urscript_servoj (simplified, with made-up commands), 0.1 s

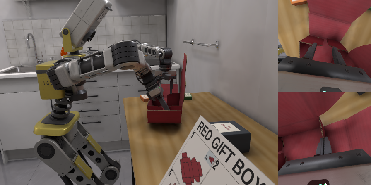R joints 109 25 -114 113 -110 71 -81, 469 -76 69, 48 -5 -87, -11 -99 0, 2. L joints 103 33 -102 90 -78 85 -40, 480 140 95, -1 -1 -100, 100 -10 -1, 52. Torso joints 333. Base. Camera 384 -1099 428, -4 96 -26, 100 3 -4
right: servoj([1.9025, 0.4347, -1.9895, 1.9710, -1.9220, 1.2440, -1.4091])
right: rq_move(250)
left: servoj([1.8036, 0.5717, -1.7836, 1.5684, -1.3609, 1.4887, -0.7035])
left: rq_move(135)
set_torso([0.333])
set_base([0.000, 0.000, 0.0000])

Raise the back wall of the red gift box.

right: servoj([1.8939, 0.4331, -1.9909, 1.9580, -1.9093, 1.2374, -1.4230])
right: rq_move(199)
left: servoj([1.7959, 0.5698, -1.7883, 1.5631, -1.3701, 1.4778, -0.7060])
left: rq_move(133)
